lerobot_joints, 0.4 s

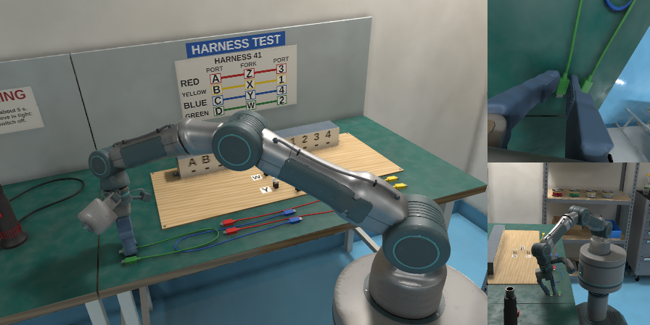R joints -51 58 52 12 80 -40, 423 574 13, -27 1 -96, -96 3 27, 17. Torso joints 35. Base. Camera -435 517 679, 84 -28 -47, -35 -94 -7
{"j1.pos": -51.4, "j2.pos": 57.7, "j3.pos": 52.0, "j4.pos": 12.4, "j5.pos": 79.7, "j6.pos": -40.1, "grip.pos": 19, "t1.pos": 34.6, "forward.pos": 0.0, "left.pos": 0.0, "turn_left.pos": 0.0}

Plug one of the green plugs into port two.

{"j1.pos": -51.3, "j2.pos": 57.8, "j3.pos": 51.4, "j4.pos": 12.6, "j5.pos": 80.6, "j6.pos": -40.0, "grip.pos": 14, "t1.pos": 34.4, "forward.pos": 0.2, "left.pos": -0.1, "turn_left.pos": 0.0}
